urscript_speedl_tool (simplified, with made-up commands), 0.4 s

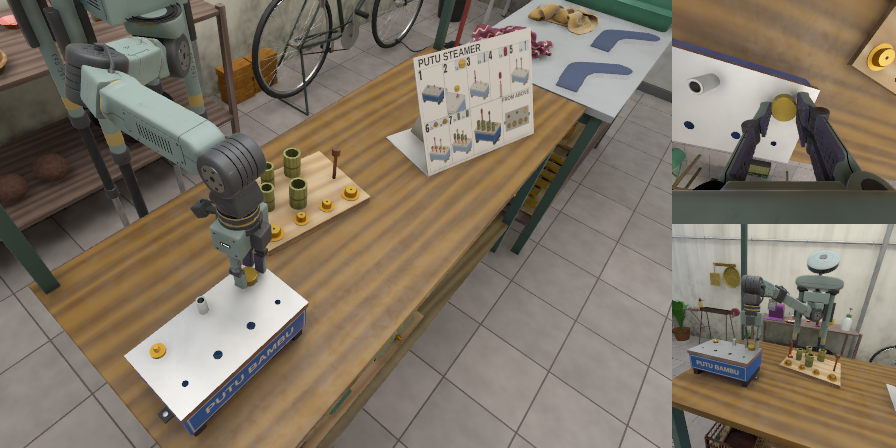R -115 635 442, 0 100 1, 42 0 91, 32. Base. Camera 781, 5 75 66, 100 -7 0

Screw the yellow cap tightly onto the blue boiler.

speedl(in_tool([0.000, 0.000, 0.000, 0.02, 0.00, -1.08]), a=5)
rq_move(155)
set_base([0.000, 0.000, 0.000])
